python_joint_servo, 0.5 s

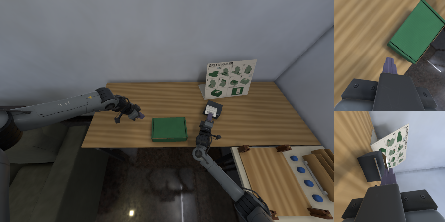R joints 14 20 -43 80 59 -19 -67, 626 -303 124, 90 -42 -7, 7 -3 100, 0. L joints 101 36 -125 88 -38 14 87, 589 163 171, 17 -37 -91, -87 -48 4, 0. Torso joints 458. Base. Head 0 57. Camera 230 0 798, 54 0 -84, 0 -100 0
right.servo_j([0.238, 0.345, -0.755, 1.397, 1.032, -0.340, -1.174])
right.gripper.move(0.000)
left.servo_j([1.759, 0.621, -2.177, 1.534, -0.659, 0.251, 1.511])
left.gripper.move(0.000)
torso.move(0.458)
base.move(0.000, 0.000, 0.000)
head.move(0.001, 1.000)

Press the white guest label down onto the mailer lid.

right.servo_j([0.135, 0.342, -0.913, 1.635, 1.126, -0.314, -1.326])
left.servo_j([1.761, 0.622, -2.177, 1.536, -0.661, 0.251, 1.512])
torso.move(0.457)
head.move(0.004, 0.999)
